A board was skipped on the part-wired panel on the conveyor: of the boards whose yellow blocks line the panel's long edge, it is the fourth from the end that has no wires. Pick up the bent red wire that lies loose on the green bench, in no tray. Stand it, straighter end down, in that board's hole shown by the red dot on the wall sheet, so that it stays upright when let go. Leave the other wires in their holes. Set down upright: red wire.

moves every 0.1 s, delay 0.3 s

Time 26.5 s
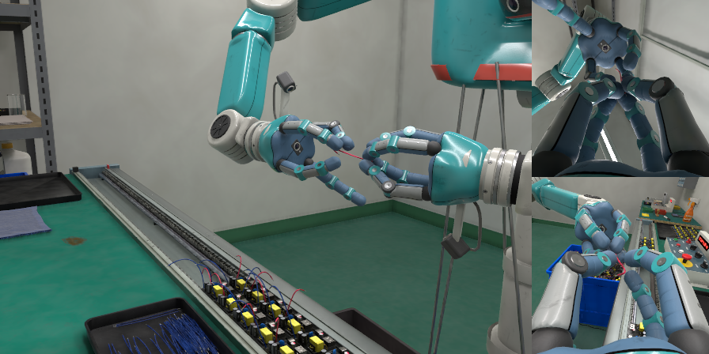C513 R525528400563498423440562450012t500488624i513500624m500514623r403500607e507475487 L536531393417496555459571442012t500511623i503500621m500485623r496500622e652523368

Rt500507497m500497499
Rt500505498m500496499
hold
Rm500496499
Rm500496499
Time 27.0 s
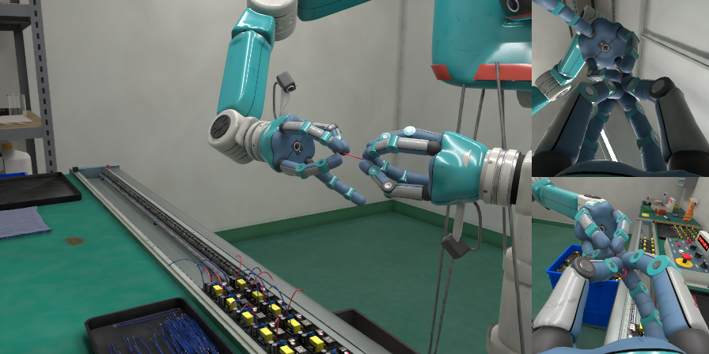C513 R525528400563498423440562450000t500496621i511500624m500510622r403500607e507475487 L536531393417496555459571442012t500511623i503500621m500485623r496500622e652523368

Rm500496498
Ri499500499m500495497
Rt500500501m500495497
Rt500499501m500495497
Ri498500499
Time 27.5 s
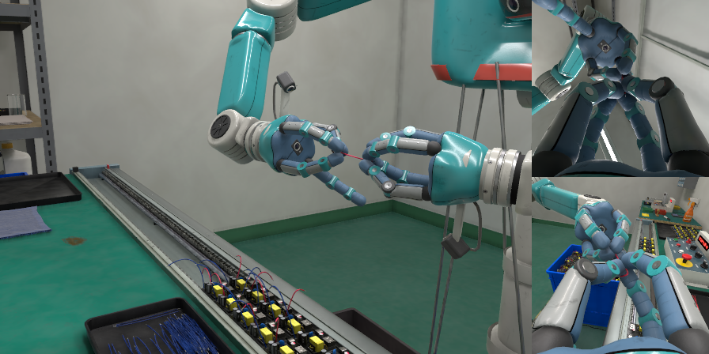C513 R525528400563498423440562450000t500497621i511500624m500506622r403500607e507475487 L536531393417496555459571442012t500511623i503500621m500485623r496500622e652523368

Ri497500498
Ri496500498
Lt500503499i503500500r497500500
hold
Lt500504500
